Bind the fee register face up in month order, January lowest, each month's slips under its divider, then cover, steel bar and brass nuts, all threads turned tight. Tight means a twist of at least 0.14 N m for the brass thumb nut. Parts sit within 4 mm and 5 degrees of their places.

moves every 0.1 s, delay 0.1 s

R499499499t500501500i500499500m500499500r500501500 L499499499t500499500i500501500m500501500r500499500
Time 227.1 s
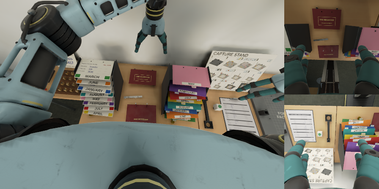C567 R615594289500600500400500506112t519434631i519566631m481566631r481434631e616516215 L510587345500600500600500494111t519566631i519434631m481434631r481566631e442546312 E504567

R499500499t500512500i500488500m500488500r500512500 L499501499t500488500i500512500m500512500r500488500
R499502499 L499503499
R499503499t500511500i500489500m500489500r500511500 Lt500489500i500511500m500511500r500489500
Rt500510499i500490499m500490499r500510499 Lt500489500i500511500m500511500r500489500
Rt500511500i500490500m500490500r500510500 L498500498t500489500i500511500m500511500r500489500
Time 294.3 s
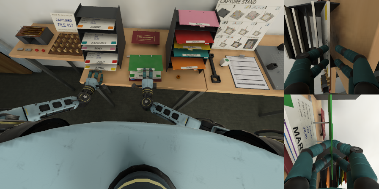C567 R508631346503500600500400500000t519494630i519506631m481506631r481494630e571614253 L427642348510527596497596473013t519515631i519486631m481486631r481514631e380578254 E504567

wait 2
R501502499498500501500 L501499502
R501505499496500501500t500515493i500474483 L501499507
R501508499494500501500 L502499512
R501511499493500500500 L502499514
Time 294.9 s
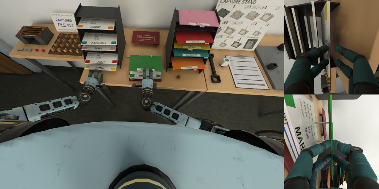C567 R508632346502502600501400502000t519494630i519506631m481506631r481494630e571614252 L427642349510527596497596473013t519515631i519486631m481486631r481514631e381578255 E504567

R501512500492500500500 L503499515
R501512500492500500500 L502499516
R501511500492500500500 L503499514
R501510500493500500500 L502499512
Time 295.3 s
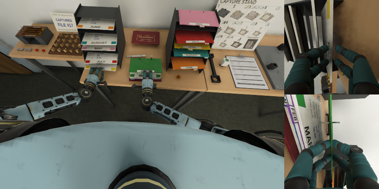C567 R508636346502511599501401511000t519493630i519506631m481506631r481494630e570614252 L427642355510527596497596473013t519515631i519486631m481486631r481514631e382580256 E504567

L502499508
R501503499
hold
Lt500495500i500505500m500503501r500494500
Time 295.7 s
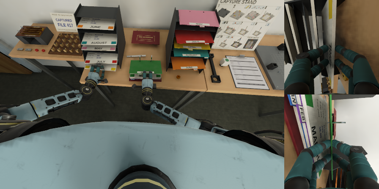C567 R508639346502517598501401517000t519493630i519506631m481506631r481494630e570614251 L428643358510527596497596473013t519515631i519486631m481486631r481514631e383582258 E504567

Li500506500m500504501
Lt500495500r500494500
Lt500495500i500506500m500505500r500494500
Lt500499500i500501500r500499500
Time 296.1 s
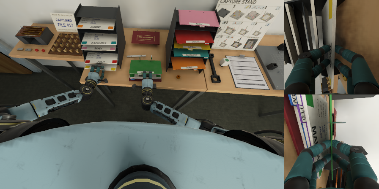C567 R508639346502517598501401517000t519493630i519506631m481506631r481494630e570614251 L428643358510527596497596473004t519510631i519489632m481489632r481510632e383582258 E504567

Lt500494497i500511495m500510495r500489495
Lt500488493i500521488m500520489r500479488
Lt500482490i500528483m500527484r500472483
hold
Lm500525485
Lm500524486
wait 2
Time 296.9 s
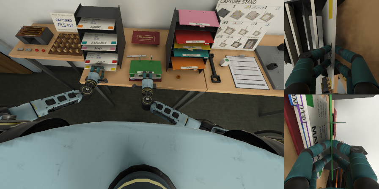C567 R508639346502517598501401517000t519493630i519506631m481506631r481494630e570614251 L428643358510527596497596473001t519508630i519492631m481492631r481508631e383582258 E504567

R500500499498500501500t500508496i500485491m500485492r500513493
R500500499496500501500t500501500i500499500m500499500r500501500
R500500499494500500500t500498500i500502500m500502500r500498500
R501501500492500500500t500496500i500504500m500504500r500496500 L500499498
R501501500491500500500t500494500i500506500m500506500r500494500 L500498492501500500500
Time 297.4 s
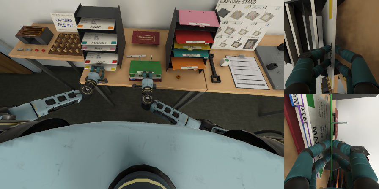C567 R508639346502521598501402521000t519492631i519508631m481508632r481492631e570614251 L428643358510527596497596473001t519508630i519492631m481492631r481508631e383582258 E504567

R501502500490500501500t500493500i500506499m500506499r500493500 L500496484502500500500
R500501499492500500500t500496501i500504500m500504500r500496501 L499494471505500500500
R500500498494500500500 L499491459507500500500
R500499493 L498490449509499500500e490484486
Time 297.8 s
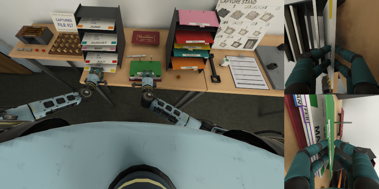C567 R508640346502532595501405532012t519485631i519513631m481514631r481486631e569614251 L427642354510525596498597475000t519508630i519492631m481492631r481508631e382580255 E504567

R500498488 L499489445510499500500
R501498482 L499490444510499499500
R502497479 L503490445510499499500
R509493480 L521487453509499499500t500485493m500526485
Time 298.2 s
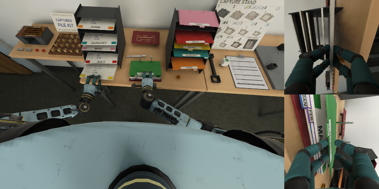C567 R508640343502534594501406534013t519485631i519514631m481514631r481485631e570615249 L426639336509515598498599485000t519507630i519491631m481491631r481507631e379575251 E504567

R520488487502500500500e521498492 L541484464507498500500
R536483499503501500500e532493496 L558482479506498500500
R549479511503501500500e539489500 L566482491506498500500t500487493i500528483m500527483r500476485
R556475519503501500500e541485502 L569483501506499500500
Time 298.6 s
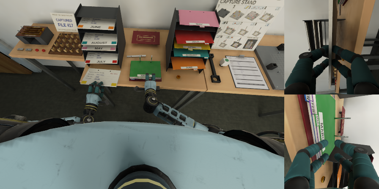C567 R513637339502533594501406533013t519485631i519514631m481514631r481485631e577614246 L437634323507507600499600493000t519507629i519491631m481490631r481506630e380579247 E504567

R558471522e542482503 L570485507506499500500
R556466522502502500500e540479504 L569486513506499499500
R555462520500502500500e539476506 L568487518506500499500
R553459519499502500500e538473507 L566488523505500500500
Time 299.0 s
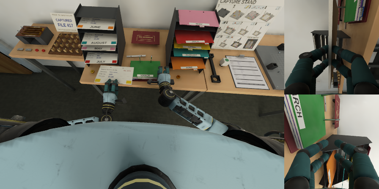C567 R532627346503531595502405531013t519485631i519514631m481514631r481485631e591608247 L460628324504501600499600500000t519507629i519491631m481490631r481506630e392596247 E504567

R553458518497501500500 L565489527504500500500t500487494r500477486
R554459518495502500500 L563489531504500500500
R556464517492502500500 L562489532503500500500e558522527
R560476516490502500500 L558491532503500500500
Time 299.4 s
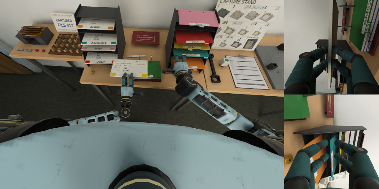C567 R551614352505534594502406534013t519485631i519514631m481514631r481486631e605598249 L483625334503495600499600505000t519507629i519491631m481490631r481506630e412609253 E504567

R562489515489501501500 L552493529
R558503515489501501500 L540497522
R550512516491501501500e516474500 L527501514
R535514516 L513502507
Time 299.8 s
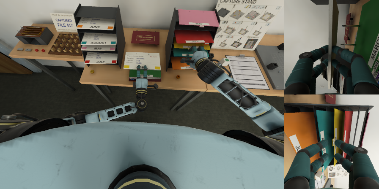C567 R572609358506546589504411546013t519485631i519514631m481514631r481486631e615584249 L501622344502492600499600508000t519507629i519491631m481490631r481506630e430613261 E504567

R520511514497501500500 L504502503t500488495i500528482r500477487
R508505508
R502502503
Lm500528482
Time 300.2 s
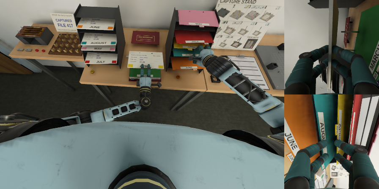C567 R581613363506550586504414550013t519485631i519514631m481514631r481486631e617581250 L504623346503492600499600508000t518507629i519491631m481490631r481506630e433614262 E504567

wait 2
R499499499
L499499499501500499500
R498498499
R497498499 L499499499
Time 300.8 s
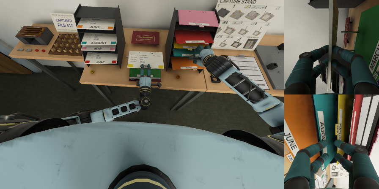C567 R582613364506551586504414550013t519485631i519514631m481514631r481486631e617581250 L505623346503492600500600508000t518507629i519491631m481490631r481506630e433614262 E504567

hold
hold
hold
L499503500501500500500t500488495i500529481r500478487
L499506501502500499500
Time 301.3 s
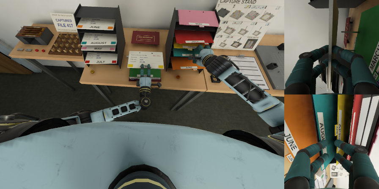C567 R581613364506551586504414550013t519485631i519514631m481514631r481486631e617582251 L504623346503492600500600508000t518507629i519491631m481490631r481506630e433614263 E504567

L498509501502499498500
L498510501502499498500m500529481r500478488
L498510500
L499508500
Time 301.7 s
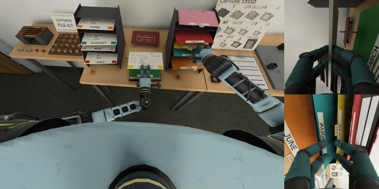C567 R581613364506551586504414550013t519485631i519514631m481514631r481486631e617582251 L504626347502490599501599510000t518507629i519491631m481490631r481506630e435614263 E504567

L499508499
L499508499499500500500
L499508499
L499508499498500500500
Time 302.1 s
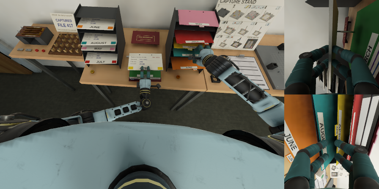C567 R581613364506551586504414550013t519485631i519514631m481514631r481486631e617582251 L504629347502490599502599510000t518507629i519491631m481490631r481506630e436614263 E504567

hold
hold
hold
hold
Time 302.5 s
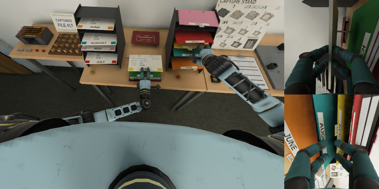C567 R581613364506551586504414550013t519485631i519514631m481514631r481486631e617582251 L504631347502492600502600508000t518507629i519491631m481490631r481506630e436614263 E504567

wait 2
L498500499t500489495i500529480m500529480r500479488
L497500499
hold
L498499499
hold
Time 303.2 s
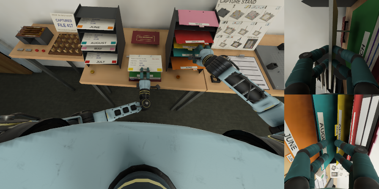C567 R581613364506551586504414550013t519485631i519514631m481514631r481486631e616582251 L504632347502492600501600508000t518507629i519491631m481491631r481507630e435614263 E504567

hold
R497498503 L500500499499500499500
R495498507 L500502499497499499500
R495498512501500499500 L500504499495499500500
R496498514 L500506499493499500500
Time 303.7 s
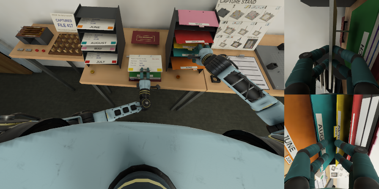C567 R580613365506551586504414550013t519485631i519514631m481514631r481486631e616582252 L504632347501494600502600506000t518507630i519492631m481491631r481507630e436614262 E504567

R498498515 L500507500492500500500
R499498515 L500507500492500500500
R500499513 L499506500493500500500
R500499511 L499505500494500500500t500487495i500527482m500527482r500477487
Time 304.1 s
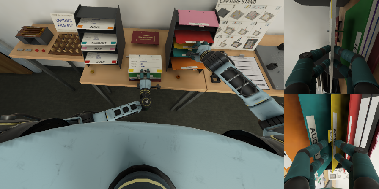C567 R580613371507550586504413550013t519485631i519514631m481514631r481486631e613585256 L504635347501503600502600497000t518509630i519493630m481492630r481508631e436614261 E504567

R499499506 L499503499496500500500
L499501499
hold
Rt500506500i500495500m500495500r500506500
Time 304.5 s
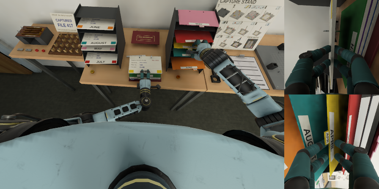C567 R580613373507550586504413550013t519485631i519514631m481514631r481486631e612585258 L504636347501508600502600492000t518509631i519493630m481492630r481508631e436614261 E504567

hold
Rt500506500i500495500m500495500r500506500
Rt500506500i500495500m500495500r500506500
Rt500501500i500495500m500495500r500506500
Rt500507496i500490495m500490495r500510495
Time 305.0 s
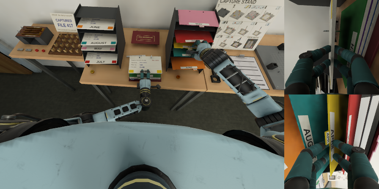C567 R580613373507550586504413550002t519492632i519510632m481510632r481491632e612585258 L504636347501508600502600492000t518509631i519493630m481492630r481508631e436614261 E504567

Rt500513493i500481489m500480489r500519489
Rt500519489i500474483m500474483r500527482
Ri500475485m500475485 Lt500486494i500526484m500526483r500475487
Rt500517491i500477486r500525484
Rm500477486
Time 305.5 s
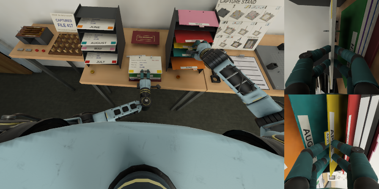C567 R580613373507549587504413549000t519493631i519507630m481507630r481493631e612586258 L504636347501508600502600492000t518509631i519493630m481492630r481508631e436614261 E504567

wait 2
L499499499498500500500
L499500499496500500500
L499500499494500500500
L499501499493500500500
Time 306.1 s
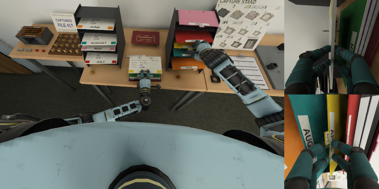C567 R580613373507549587504413549000t519493631i519507630m481507630r481493631e612586258 L504636347501511599501599489000t518509631i519493630m481492630r481508631e436614260 E504567

L499501500492500500500
L499501500492500500500
L499501500492500500500
L499501500492500500500
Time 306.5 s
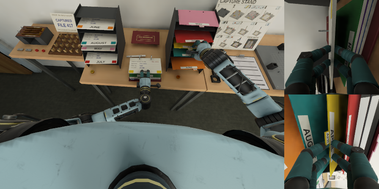C567 R580613373507549587504413549000t519493631i519507630m481507630r481493631e612586258 L504637347501521598501598479000t518509631i519493630m481492630r481508631e435615260 E504567

L499501500492500500500
L500500500493500500500
hold
hold
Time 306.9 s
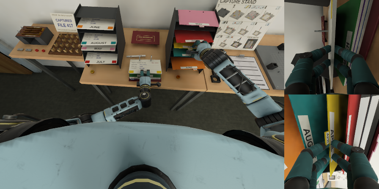C567 R580613373507549587504413549000t519493631i519507630m481507630r481493631e612586258 L504638347501530595501595470000t518509631i519493630m481492630r481508631e436615259 E504567

L499499499r500475485
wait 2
R499499496502500500500 L499499499499500500500t500493497i500514493m500514493r500487494
R499499492505500500500 L499500500t500501500i500501500m500501500r500500501
R499498484510500499500 L499500500498501501500t500502500i500498500m500498500r500502500
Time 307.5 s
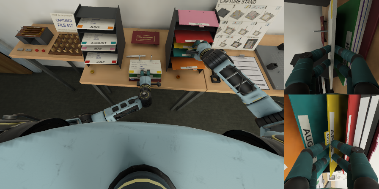C567 R580613373507549587504413549000t519493631i519507630m481507630r481493631e612586257 L504638347501531595501595469000t518509631i519493630m481492630r481508631e436615259 E504567

R499498476514500499500 L499499499498501501500t500504500i500496500m500496500r500504500
R497498470518500499500 L499499499498501501500i500497499r500503499
R497498466521500499500 L499499498498500501500
R496497461522500498500e494516453 L498499494m500499500e497500501
